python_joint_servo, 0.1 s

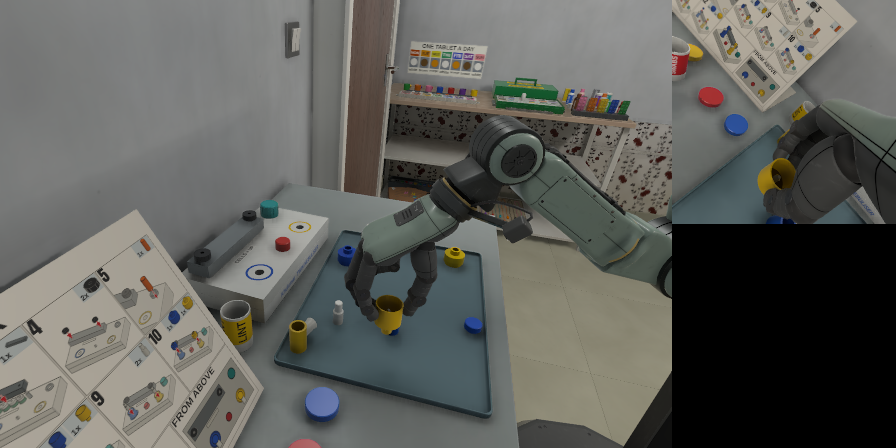R joints -12 3 122 -1 -88 2, 551 114 909, 0 0 -100, 99 16 0, 33, tips 20 28 149, 31 81 150, 8 80 150, -14 49 72. Torso joints 666. Base. Camera 581 572 1291, 10 -87 -49, -99 -13 4
arm.servo_j([-0.208, 0.050, 2.123, -0.026, -1.530, 0.036])
arm.gripper.move(0.033)
arm.move_thumb(0.020, 0.028, 0.149)
arm.move_index(0.031, 0.081, 0.150)
arm.move_middle(0.008, 0.080, 0.150)
arm.move_ring(-0.014, 0.049, 0.072)
torso.move(0.666)
base.move(0.000, 0.000, 0.000)

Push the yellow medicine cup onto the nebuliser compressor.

arm.servo_j([-0.208, 0.040, 2.105, -0.026, -1.503, 0.036])
arm.gripper.move(0.018)
arm.move_thumb(0.020, 0.037, 0.147)
arm.move_index(0.030, 0.079, 0.150)
arm.move_middle(0.008, 0.076, 0.149)
arm.move_ring(-0.014, 0.050, 0.069)
torso.move(0.692)
